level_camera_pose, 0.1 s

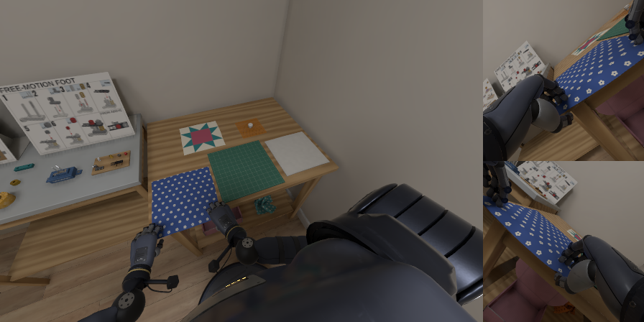R -110 644 235, -32 85 42, -52 -52 67, 24, tips 16 30 123, 21 68 125, 4 70 125, -12 68 122, -28 70 109. L -303 644 160, -11 85 51, 17 52 -84, 27, tips 16 -29 124, 21 -70 125, 4 -71 125, -12 -68 122, -28 -70 109. Base. Camera 1406, 0 78 63, 100 0 0
R472661309468585542448448567024t500500500i500500500m500500500r500500500l500500500 L424661290489585551517552416027t500500500i500500500m500500500r500500500l500500500 B500500500

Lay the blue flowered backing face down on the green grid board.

R472662310460576551454435560026t500498501i500503501m500496500r500497500l500497500 L424661291486576563516565425024t499500501i500502500m500504500r500503500l500503500
